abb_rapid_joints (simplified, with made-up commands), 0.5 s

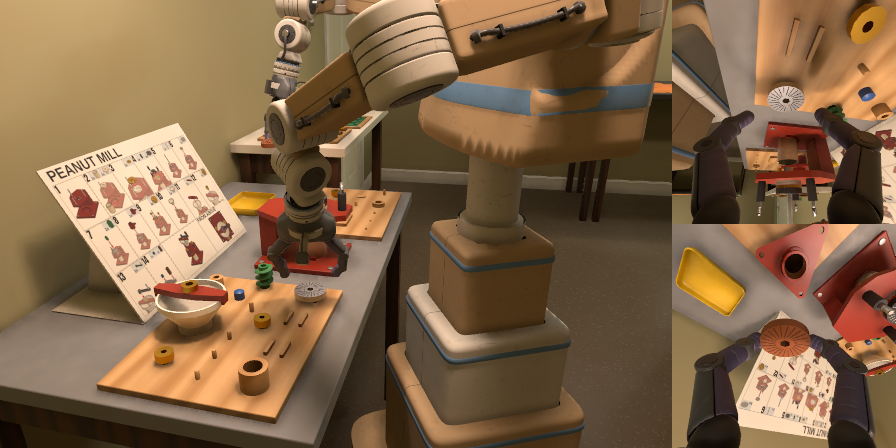R joints 109 60 -109 121 -72 -5 46, 389 -341 221, 25 7 -96, -25 97 0, 50, tips 0 -32 145, 0 34 146. L joints 83 18 -113 88 -43 7 -32, 369 61 78, -8 -41 -91, 98 -20 0, 72, tips 0 45 146, 0 -44 147. Torso joints 523. Base. Camera 475 847 478, -18 -91 -37, -98 20 -2
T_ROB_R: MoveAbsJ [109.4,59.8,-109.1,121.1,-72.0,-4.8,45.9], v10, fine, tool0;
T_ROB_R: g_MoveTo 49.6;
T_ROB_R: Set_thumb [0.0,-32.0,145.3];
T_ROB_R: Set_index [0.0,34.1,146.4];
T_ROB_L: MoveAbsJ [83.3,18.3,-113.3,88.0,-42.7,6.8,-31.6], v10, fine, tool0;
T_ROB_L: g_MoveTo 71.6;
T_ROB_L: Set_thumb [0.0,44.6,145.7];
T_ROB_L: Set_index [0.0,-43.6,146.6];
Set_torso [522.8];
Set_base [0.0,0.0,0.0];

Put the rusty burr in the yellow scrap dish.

T_ROB_R: MoveAbsJ [103.9,61.9,-111.2,105.7,-68.6,-4.4,35.5], v150, fine, tool0;
T_ROB_R: g_MoveTo 34.6;
T_ROB_R: Set_thumb [0.0,5.6,129.5];
T_ROB_R: Set_index [0.0,-19.8,117.4];
T_ROB_L: g_MoveTo 72.0;
T_ROB_L: Set_thumb [0.0,44.8,145.7];
T_ROB_L: Set_index [0.0,-43.9,146.3];
